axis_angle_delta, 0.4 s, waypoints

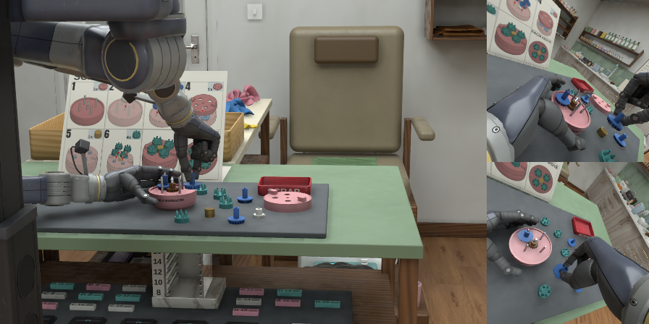R 467 -210 103, 0 1 -100, 88 -48 0, 1, tips 15 34 124, 16 55 126, 6 45 63, -10 42 57, -22 41 51. L 538 -137 52, -12 -96 -26, -97 17 -18, 96, tips 15 21 118, 21 -115 119, 4 -115 120, -12 -116 116, -28 -111 97. Base. Camera -1136 -505 485, 97 12 -22, 12 -99 -1

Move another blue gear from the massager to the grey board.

right position: -4.8 -3.4 -3.9; rotation: 0.35 -0.56 -0.75 0.9; gripper: 0.0; thumb: 0.1 0.9 -0.2; index: 0.2 -0.9 -0.3; middle: 0.0 -0.1 0.0; ring: -0.1 0.1 -0.1; little: 0.0 0.1 -0.1
left position: 0.0 0.0 0.0; thumb: 0.0 0.0 0.0; index: 0.0 0.0 0.0; middle: 0.0 0.0 0.0; ring: 0.0 0.0 0.0; little: 0.0 -0.1 -0.1
base: 0.0 0.0 0.0
